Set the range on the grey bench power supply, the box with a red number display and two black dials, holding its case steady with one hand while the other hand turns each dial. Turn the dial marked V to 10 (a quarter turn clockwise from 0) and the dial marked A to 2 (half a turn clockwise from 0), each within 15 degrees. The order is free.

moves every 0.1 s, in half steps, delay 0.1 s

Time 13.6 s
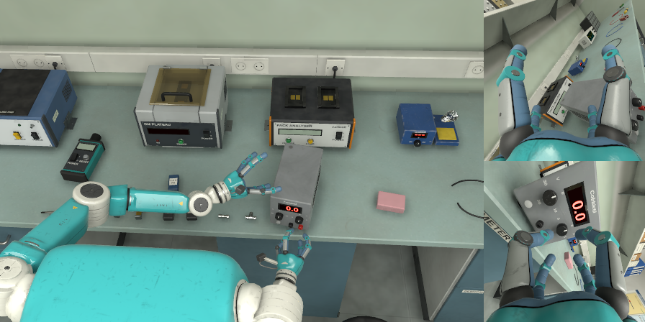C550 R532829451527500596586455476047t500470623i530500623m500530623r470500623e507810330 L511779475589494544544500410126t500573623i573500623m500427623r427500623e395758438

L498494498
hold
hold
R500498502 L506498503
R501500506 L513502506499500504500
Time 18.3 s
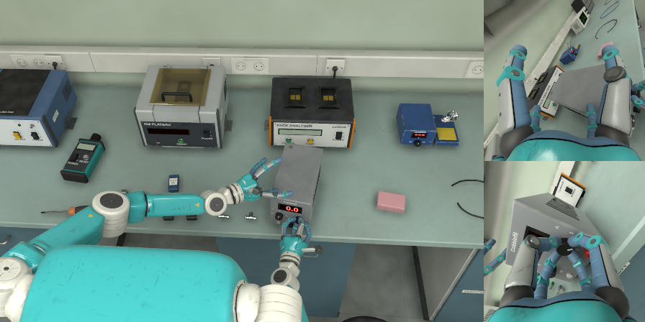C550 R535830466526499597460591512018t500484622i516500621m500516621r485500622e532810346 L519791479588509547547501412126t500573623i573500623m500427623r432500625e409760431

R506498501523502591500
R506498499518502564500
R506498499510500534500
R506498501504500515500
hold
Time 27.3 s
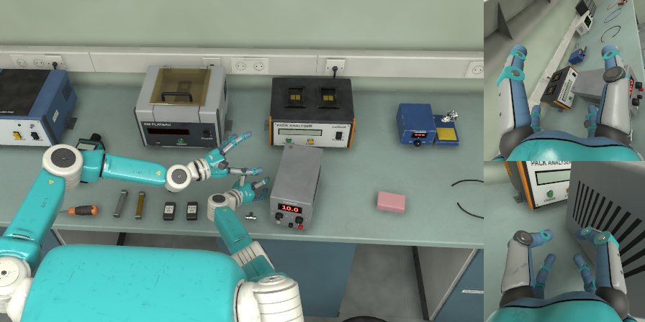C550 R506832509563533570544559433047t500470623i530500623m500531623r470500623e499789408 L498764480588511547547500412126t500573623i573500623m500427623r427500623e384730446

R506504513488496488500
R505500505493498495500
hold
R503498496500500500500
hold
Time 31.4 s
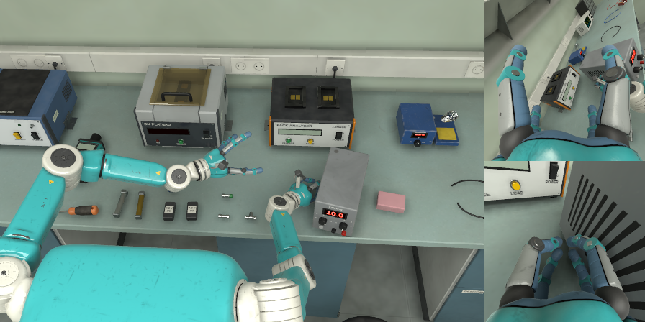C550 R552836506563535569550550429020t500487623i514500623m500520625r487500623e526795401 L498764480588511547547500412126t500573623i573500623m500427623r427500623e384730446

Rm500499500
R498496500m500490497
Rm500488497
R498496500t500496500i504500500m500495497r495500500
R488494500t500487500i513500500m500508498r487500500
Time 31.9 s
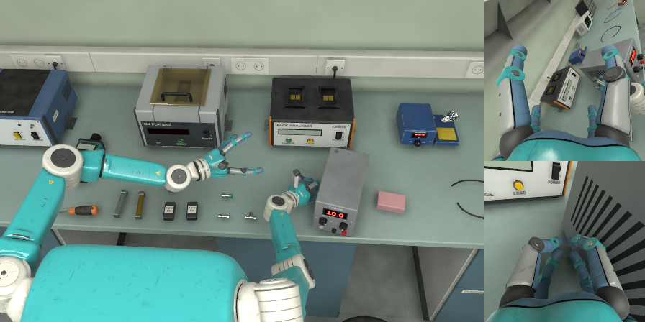C550 R551836507563535570551549430019t500487623i514500623m500519625r487500623e526795401 L498764480588511547547500412126t500573623i573500623m500427623r427500623e384731446

R475490502t500481500i519500500m500516499r481500500
R462474500
R452458494e480512486
R454450486e481516481
R460446483m500502500r498500500e487516480
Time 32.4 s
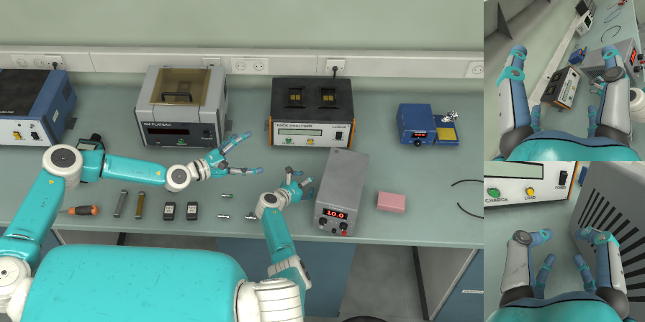C550 R543831507563535570551550430050t500468623i531500623m500531623r469500623e522796400 L498764480588511547547500412126t500573623i573500623m500427623r427500623e384730446

R468446484
R474454485
R481466491
R489482494
R496492497
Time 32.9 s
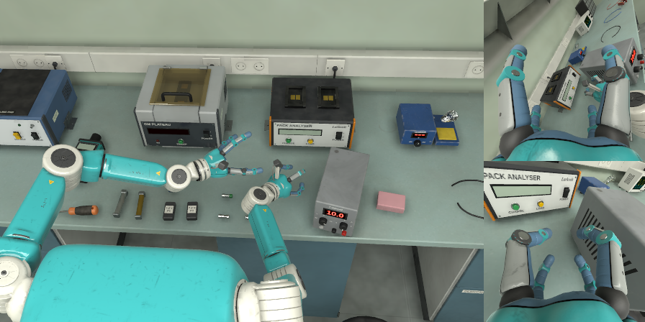C550 R535819503563535570551550430053t500467623i533500623m500533623r467500623e520799396 L498764480588511546547500412126t500573623i573500623m500427623r427500623e384731446

hold
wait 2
R498496498
R499496496
R499496496
hold
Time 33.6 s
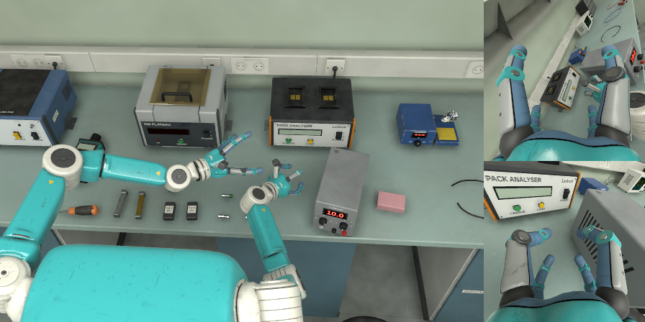C550 R534818503563535570551549430053t500467623i533500623m500533623r467500623e520799396 L498764480588511547547500412126t500573623i573500623m500427623r427500623e384730446

hold
hold
hold
hold
hold
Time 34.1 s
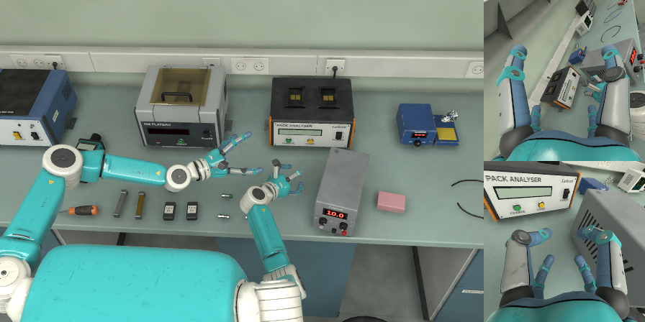C550 R534818503563535570551549430053t500467623i533500623m500533623r467500623e520799396 L498764480588511547547500412126t500573623i573500623m500427623r427500623e384730446

hold
hold
hold
hold
hold
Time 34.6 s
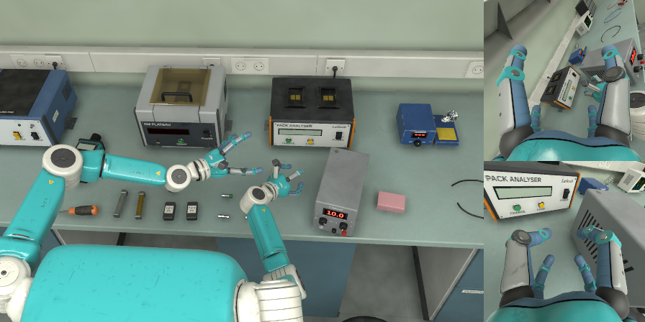C550 R534818503563535570551549430053t500467623i533500623m500533623r467500623e520799396 L498764480588511547547500412126t500573623i573500623m500427623r427500623e384731446

done
